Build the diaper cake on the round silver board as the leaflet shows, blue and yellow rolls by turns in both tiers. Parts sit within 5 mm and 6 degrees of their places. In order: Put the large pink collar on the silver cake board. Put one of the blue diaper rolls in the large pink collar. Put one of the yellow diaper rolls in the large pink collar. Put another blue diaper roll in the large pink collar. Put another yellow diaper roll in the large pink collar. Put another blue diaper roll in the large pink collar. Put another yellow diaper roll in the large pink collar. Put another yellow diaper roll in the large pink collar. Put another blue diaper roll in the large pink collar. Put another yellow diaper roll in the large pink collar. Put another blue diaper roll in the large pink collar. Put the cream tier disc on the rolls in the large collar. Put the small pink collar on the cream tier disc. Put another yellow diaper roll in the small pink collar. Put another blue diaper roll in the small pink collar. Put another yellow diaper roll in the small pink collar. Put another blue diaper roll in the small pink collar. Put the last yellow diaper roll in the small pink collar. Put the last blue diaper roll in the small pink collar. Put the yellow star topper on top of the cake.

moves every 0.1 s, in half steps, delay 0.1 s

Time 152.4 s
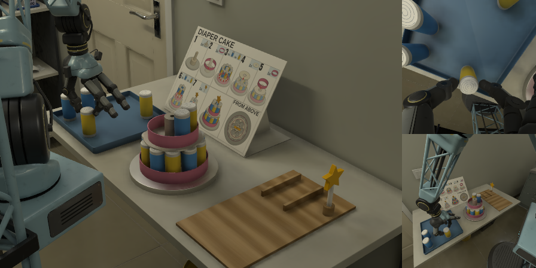C528 R413689640505600497587494451042t500465675i530624657m500531678r470625657e394534566

Rt500504500m500496500
R501496498t500506499i500499501m500491498r500499500
R502480497t500515496i500494505m500476492r500496503
R504460493t500522492i500493506m500465485r500493506
R520448479500504500500t500520493i500492506m500471488r500493505
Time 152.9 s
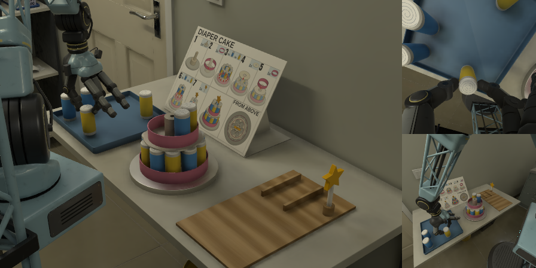C528 R413685639505600497587494451033t500469675i530620661m500525677r470617664e395531563

R539446463500508500500t500519494i500492506m500474490r500494504
R556450447500512500500t500516496i500492506m500479493r500495503
R564452438500512500500t500513497i500492505m500481494r500499501
R568452436498512499500t500511497i500492505m500483494
R566452435497514501500t500510497i500492505m500485495r500503498
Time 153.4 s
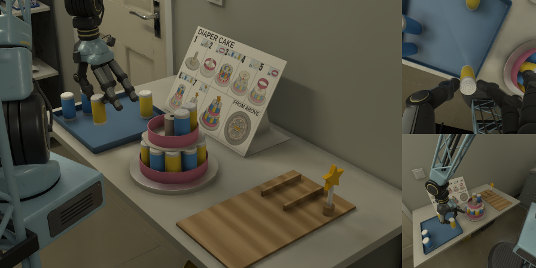C528 R428671625505600497582494443031t500470675i530608669m500524677r470606671e401520548

R565454437497514501500t500508498i500492505m500487496
R567454438498514499500t500507498i500492505m500489497
R568454436498514499500i500494503
R566454435498512499500t500507498i500497501m500490497
R568452436498512499500m500490497
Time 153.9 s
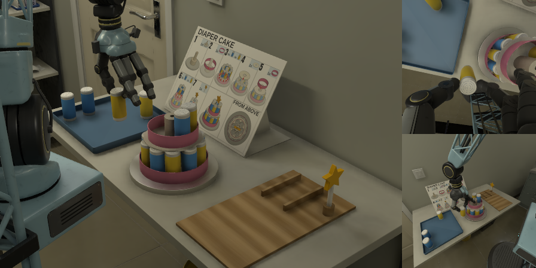C528 R446658607504600496574494433033t500469675i530598675m500525677r470605672e408511531

R565452437497514501500t500506498i500498501
R566454435497514501500i500497501m500490497
R568454436498512499500
R566454439500512500500
R562456442498512499500t500508498m500488496
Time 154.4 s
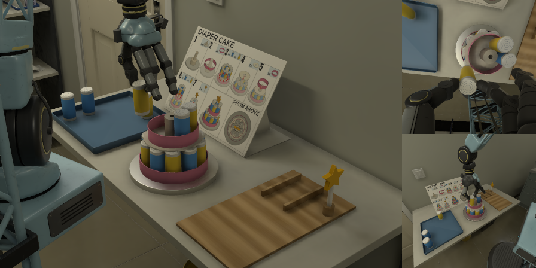C528 R464645590503600496565495424033t500469675i530594676m500526677r470605672e414505514

R556462448498510499500
R546468456498510499500
R534476467498508499500t500509498
R525482478498504499500
R514492490
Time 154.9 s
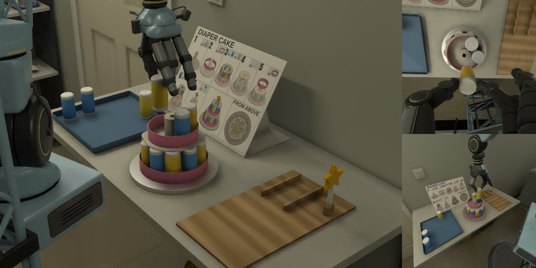C528 R475637579504600495559494419033t500469675i530594676m500525677r470605672e416503505

hold
hold
hold
R502502501499500502500
R506510501498500503500
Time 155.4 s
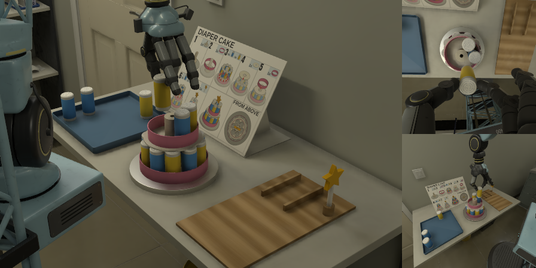C528 R476637578503600495559494419033t500469675i530594676m500525677r470605672e416503505

R506526501t500507498m500489497
R503540499
R500546500
R502550501
R504550500
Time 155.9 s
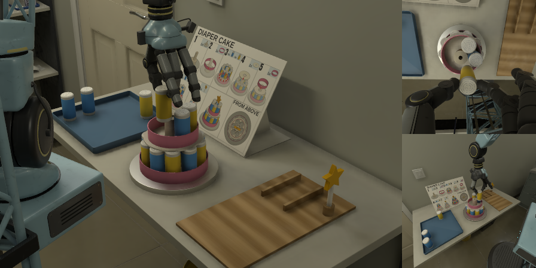C528 R477646579502600494559494419033t500469675i530594676m500526678r470605672e417505512

R503548499
R501546498
R500546500
R501540498
R501530498m500490497
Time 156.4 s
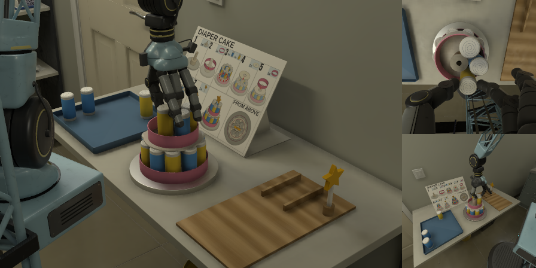C528 R477661579502600494559494419033t500469675i530594676m500526678r470605672e419509525

hold
R500504500
Rm500489497
R500500500
Rt500505499m500492498r500502499
Rt500502499m500497499r500501500
R500502500t500499500m500501500
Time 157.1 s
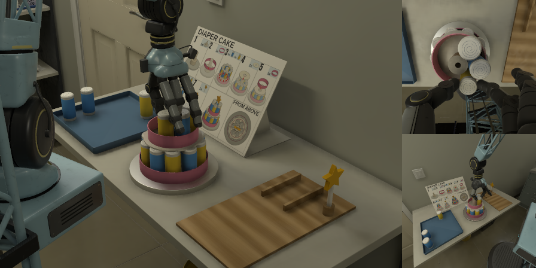C528 R477662578502600494559494419034t500469675i530594676m500526678r470606672e419509526

hold
Rt500499500
Rt500499500m500501500
Rt500497500m500502500
R500498500t500492500i500510495m500509500r500507495
R500492500t500488500i500519489m500512500
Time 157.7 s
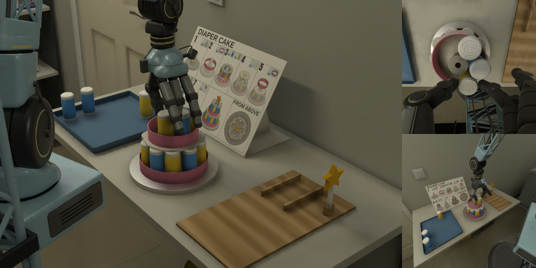C528 R477663578502600494559494419040t500466675i530595676m500529678r470605672e419509526

R499478502t500488500i500520488m500513500r500513490
R497464505t500490500i500519487m500510500r500511492
R485458521500496500500t500495500i500513491
R468460541500494500500i500508494r500513489
R453472565500490500500i500504497r500509492
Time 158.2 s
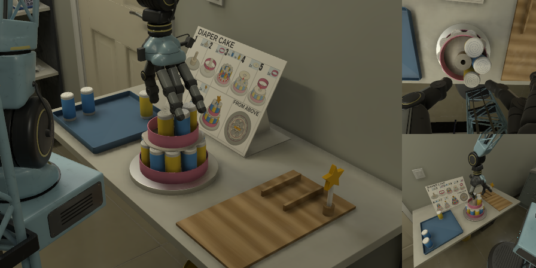C528 R475655582502600494560494420068t500453675i530622659m500545678r470617664e418507521

R443486580500486500500r500505496
R438496589500484500500r500505496
R435500589500484500500
R435504587502484501500
R437508588502484501500i500501499
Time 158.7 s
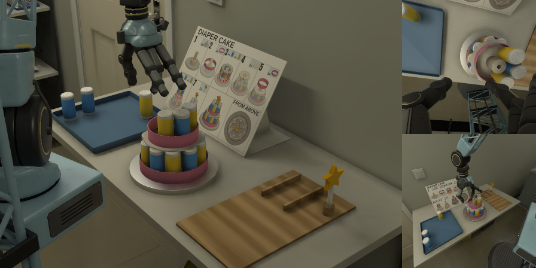C528 R457652607504600495571494430069t500453675i530624658m500545678r470623658e412511530

R437510588502484501500
R437514588502484501500
R438518586502484501500
R438520586503484499500i500502498
R438524586503484499500
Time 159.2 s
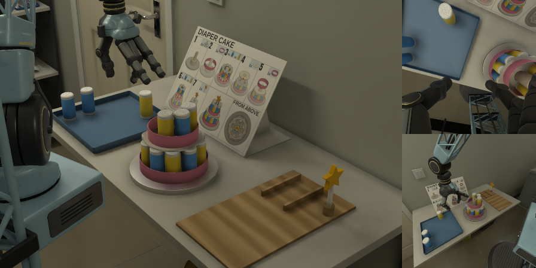C528 R442656629504600495580494441069t500453675i530623658m500545678r470623658e407516543

R439526584502486501500
R439530584502484501500
R440534585503484499500
R440538583503484499500
R441540581503484499500
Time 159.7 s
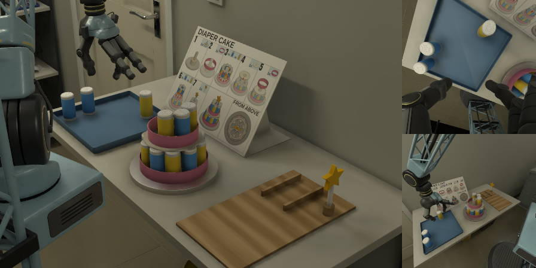C528 R425664652505600496588494453069t500453675i530623659m500545678r470623658e401528560

R442540579502484501500
R446542577502486501500
R453540569503488499500
R460534557503488499500
R469526542503492499500
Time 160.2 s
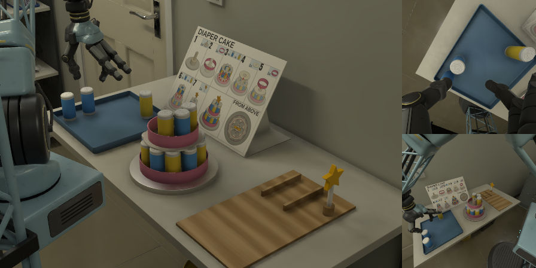C528 R409676674506600497594493467069t500453675i530623659m500545678r470623658e394546578

R480518528502494501500
R491508515
hold
R501500498
hold
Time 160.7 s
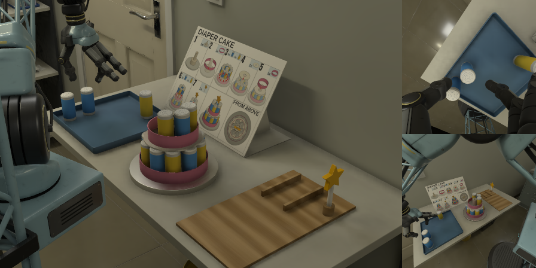C528 R406678678506600497595494469069t500453675i530623659m500545678r470623658e393550581

R500502500t500502500i500502498m500498500
R500516500t500505500m500495500
R501534498t500509500m500491500
R501542498t500511500m500489500
R500538500t500511500m500489500
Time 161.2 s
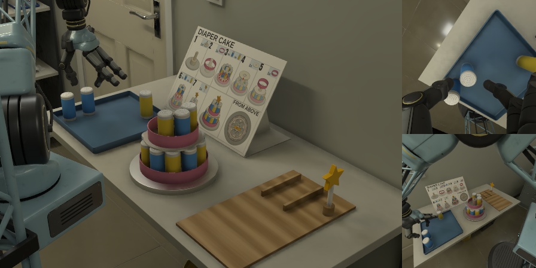C528 R406684678506600497595494469054t500460675i530622659m500537678r470623658e393552583

R500528500503500499500t500511500m500490500
R501520498t500506499i500501499m500490498r500500499
R501510498t500500501i500503497m500499500r500502498
Rt500505499i500502498m500491498r500501499
Rt500514496i500499501m500479493r500499500
